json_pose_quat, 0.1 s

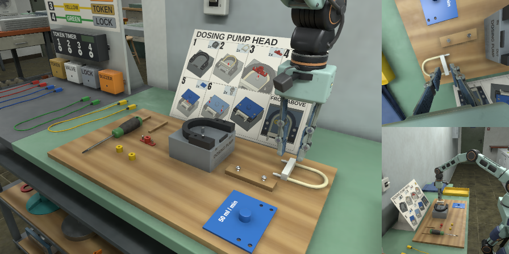R 614 -260 877, 0 -1 -100, -3 100 -1, 29. Base. Camera 65 -375 1191, 73 51 -45, 57 -82 0
{"arm": {"position": [0.614, -0.260, 0.877], "rotation": [0.001, -0.016, 1.000, -0.003], "gripper": 0.029}, "base": [0.000, 0.000, 0.000]}

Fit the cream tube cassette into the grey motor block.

{"arm": {"position": [0.612, -0.262, 0.856], "rotation": [0.004, -0.020, 1.000, -0.003]}}
